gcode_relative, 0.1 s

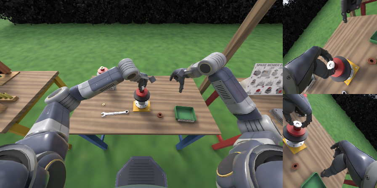R 525 -208 1067, 0 0 -100, 94 34 0, 63, tips 15 -7 124, 15 100 125, 6 43 74, -10 40 66, -21 40 59. L 534 -7 1032, 0 0 -100, -90 43 0, 27, tips 15 -24 124, 23 -65 126, 5 -67 125, -10 -43 56, -22 -42 51. Base. Head 0 50. Camera 111 -1 1473, 64 0 -77, 0 -100 0

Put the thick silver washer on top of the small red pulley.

T2 G91 G1 X-0.9 Y0.1 Z-0.7 A0.0 B0.0 C0.0 S11.6
